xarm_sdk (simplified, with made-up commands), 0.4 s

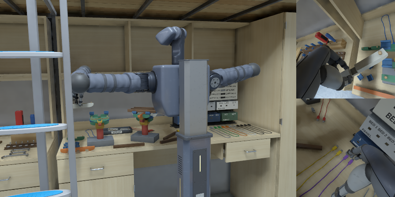R 384 -326 156, -18 20 -96, 96 26 -12, 96, tips 15 -12 123, 21 106 124, 4 106 125, -13 107 122, -28 104 102. L 374 518 287, 1 0 -100, -88 -47 -1, 6, tips 15 -31 124, 16 -60 126, 6 -45 64, -10 -42 57, -22 -41 52. Base. Camera -1149 638 478, 93 -35 -11, -36 -93 -2
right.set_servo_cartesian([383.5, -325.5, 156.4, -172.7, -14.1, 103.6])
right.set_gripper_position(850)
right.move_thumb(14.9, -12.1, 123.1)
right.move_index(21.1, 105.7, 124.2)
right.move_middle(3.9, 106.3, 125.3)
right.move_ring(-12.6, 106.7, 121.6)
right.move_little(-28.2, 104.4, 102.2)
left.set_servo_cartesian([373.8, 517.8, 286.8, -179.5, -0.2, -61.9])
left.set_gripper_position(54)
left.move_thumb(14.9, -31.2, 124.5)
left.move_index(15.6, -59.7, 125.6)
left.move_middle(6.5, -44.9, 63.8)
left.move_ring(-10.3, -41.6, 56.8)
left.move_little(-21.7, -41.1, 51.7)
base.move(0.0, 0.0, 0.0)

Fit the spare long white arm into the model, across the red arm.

right.set_servo_cartesian([383.4, -325.5, 156.4, -172.7, -14.1, 103.6])
right.move_thumb(14.9, -12.0, 123.1)
left.set_servo_cartesian([392.0, 473.7, 278.0, -176.0, -1.9, -74.9])
left.set_gripper_position(0)
left.move_thumb(15.5, -40.6, 122.0)
left.move_index(17.1, -50.9, 122.9)
left.move_middle(6.4, -44.4, 63.9)
left.move_ring(-10.1, -41.5, 57.0)
left.move_little(-21.2, -40.8, 52.3)
